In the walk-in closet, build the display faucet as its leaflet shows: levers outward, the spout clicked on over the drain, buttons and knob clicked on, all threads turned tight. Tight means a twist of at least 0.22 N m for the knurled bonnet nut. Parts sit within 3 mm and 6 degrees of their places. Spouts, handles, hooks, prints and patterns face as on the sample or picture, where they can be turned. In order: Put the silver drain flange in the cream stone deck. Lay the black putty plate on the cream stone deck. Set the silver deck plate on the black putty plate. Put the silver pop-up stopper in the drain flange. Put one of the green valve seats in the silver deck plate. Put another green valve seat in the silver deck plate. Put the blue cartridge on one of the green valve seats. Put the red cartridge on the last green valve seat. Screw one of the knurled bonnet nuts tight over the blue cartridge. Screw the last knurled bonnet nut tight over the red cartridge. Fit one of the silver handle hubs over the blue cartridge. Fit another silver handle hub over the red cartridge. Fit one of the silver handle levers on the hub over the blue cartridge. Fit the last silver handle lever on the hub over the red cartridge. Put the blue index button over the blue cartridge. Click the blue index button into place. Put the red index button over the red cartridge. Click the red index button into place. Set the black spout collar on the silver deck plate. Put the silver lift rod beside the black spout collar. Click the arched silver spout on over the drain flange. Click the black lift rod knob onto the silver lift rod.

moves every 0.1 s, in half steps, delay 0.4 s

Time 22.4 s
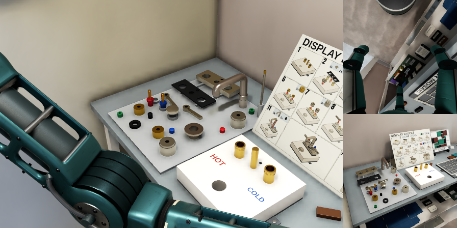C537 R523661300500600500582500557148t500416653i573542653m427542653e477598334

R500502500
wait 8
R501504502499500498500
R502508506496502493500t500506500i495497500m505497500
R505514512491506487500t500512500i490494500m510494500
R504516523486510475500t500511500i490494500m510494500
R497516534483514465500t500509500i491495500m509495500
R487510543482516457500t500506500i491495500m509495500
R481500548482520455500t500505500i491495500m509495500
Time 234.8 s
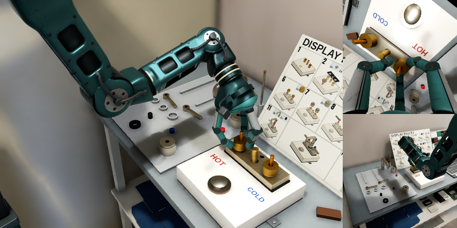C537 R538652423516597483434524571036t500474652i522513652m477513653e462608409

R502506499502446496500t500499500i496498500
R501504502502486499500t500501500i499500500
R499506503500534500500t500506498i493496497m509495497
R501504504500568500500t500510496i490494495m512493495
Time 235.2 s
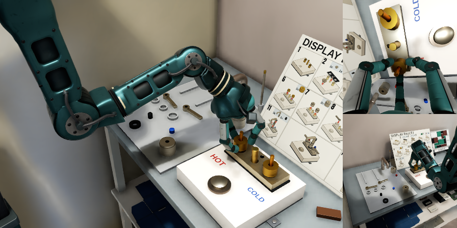C537 R537652422523597498403523507033t500476652i520512652m477513653e448612398

R501504504500592500500t500508497i491495496m510494496
R503502505500606500500t500509496i490494495m510494495
R503502505500612500500t500510496i488493494m512493494
R505502504499614498500t500511495i486492493m514492493
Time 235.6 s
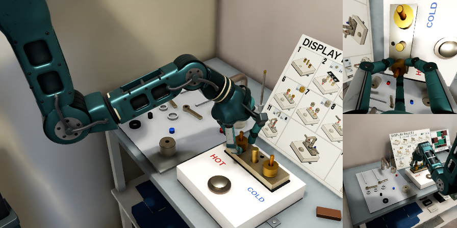C537 R537653422523597501403523494031t500476653i519511653m477513653e446612397

R507502503499616498500t500513495i485491492m516491493
R507502503500616500500i484491491m517490492
R507500500500586500500t500506498i492495497m508495497
Rt500499500i500500501m499500500
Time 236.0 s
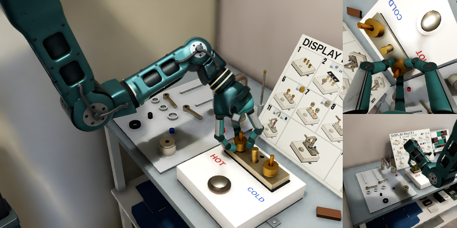C537 R537653422519597486422523558029t500477652i518510652m478513652e457610406

R503498498501480502500i501500500
R501494497501428502500t500498500i501500500m498501500
R498496497500398500500t500498500i500500499m498501500
R497498495500390500500
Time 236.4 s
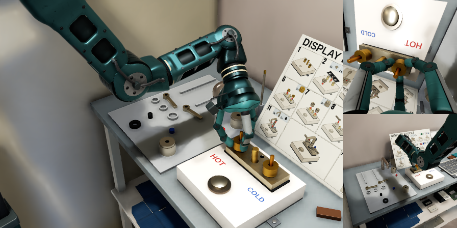C537 R537653423505597476481524595029t500477652i518511652m478512652e475601418

R498502497500390500500
R499504496502390499500t500501500
R499506496502396499500t500505500i496497500m504498500
R499508496502402499500
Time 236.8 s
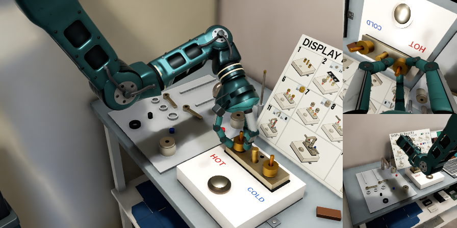C537 R538652423513597480448524582035t500475652i522512653m477513652e466606412

R501510497501416497500t500505500i496498500
R502508499501448497500t500504498i495497497m504498498
R501508502500486500500t500509496i489493494m511494495
R499510503499534503500t500514493i483490490m517490491
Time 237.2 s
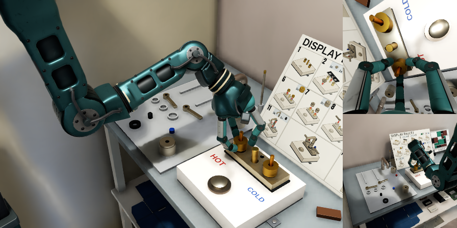C537 R537652422522597494406523523034t500475652i520512652m476514652e450611400

R499508503499568503500i482490491m518490492
R501508504500592500500t500514494
R501506504500606500500
R503506505500616500500
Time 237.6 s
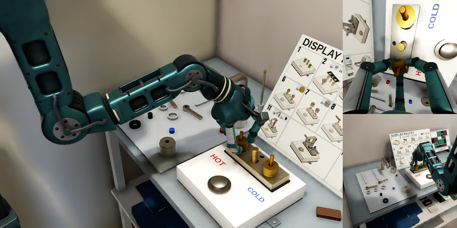C537 R537652422524597504404524486030t500477652i519511652m478513652e445612397

R505506504498618501500
R505506504498618501500
R507506503498616501500t500513495i484491492m516491493
R507504500497588499500t500506498i492495497m508496497
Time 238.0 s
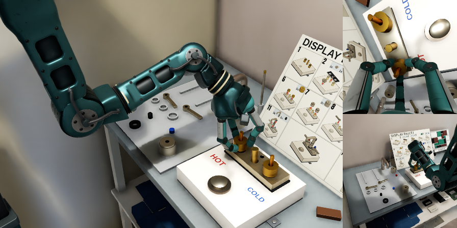C537 R537653422522597491411524540029t500478652i518511652m478513652e453611402

R504504499497540499500t500500499i499500500m500500501
R503502498500482500500t500499500i501500500m499501500
R501498497500432500500t500499500i501501500m498501500
R499496496499402498500t500498500m498501500
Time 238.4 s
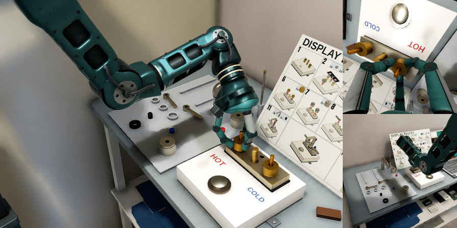C537 R537653423508597478468523592029t500478652i518511652m479512652e472603416

R498498497499390498500i500500499m498501500
R498500497499390498500
R498502497499390498500
R499504496502394499500t500504500i501500500m503498500
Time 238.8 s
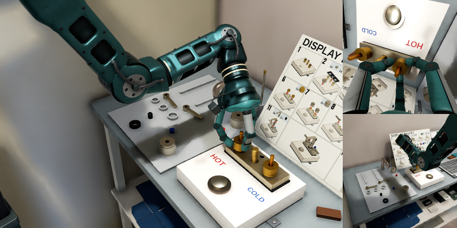C537 R538653423508597478464523591034t500476652i522512653m477513652e471604415

R501510497502400499500
R502510496501416497500t500502500
R502508499501448497500t500503499i497498499m503498499
R500506500500486500500t500509496i490494496m509495496
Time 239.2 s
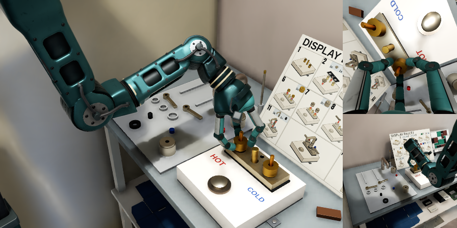C537 R537652423521597490411523540036t500474652i521512652m475514652e453611403

R498506501499534503500t500511495i486492494m514492494
R499504503499570503500t500509496i490494496m511494495
R499504503500592500500t500509496i490494496m511493495
R499504503499606498500t500511496i489493495m513492494
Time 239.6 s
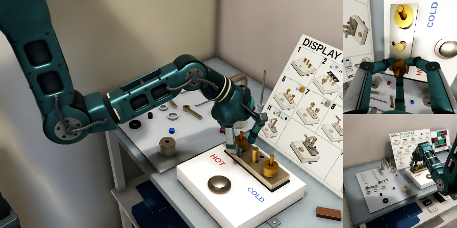C537 R538653422524597504404524486033t500476653i522512652m477513652e445612397

R502502503499612498500t500512495i487492494m515491493
R504502502499614498500t500513494i486492493
R504502502500614500500
R506502501500614500500t500512495i487492493
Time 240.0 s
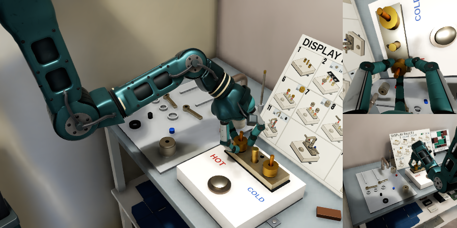C537 R537653422522597495406523524029t500477652i519511651m479512652e450611400

R504502499498586501500t500506498i493496497m507496497
Rt500499500i500500501m500500501
R502500499501480502500i501500500m499501500
R501496497503430501500t500498500i501501500m499501500
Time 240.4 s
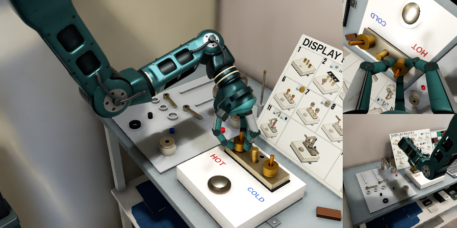C537 R537653423513597480451524583029t500478652i519511651m479512651e466606413

R498496497503398501500m499501499
R497498495500390500500
R498500497499390498500
R498502497501390497500i501500501m498501501
